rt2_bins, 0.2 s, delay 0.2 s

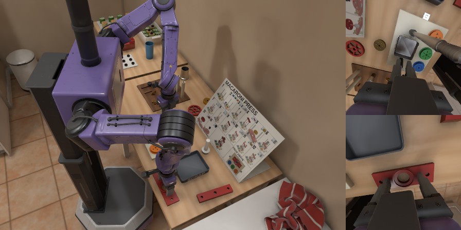R 319 -214 805, 0 0 -100, 41 -91 0, 75. L 327 106 926, 0 1 -100, -84 -54 0, 16. Base. Camera 287 -721 1825, 6 67 -74, 100 -3 5

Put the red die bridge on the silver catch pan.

0 128 128 128 127 127 129 124 149 148 156 128 127 148 211 128 128 128
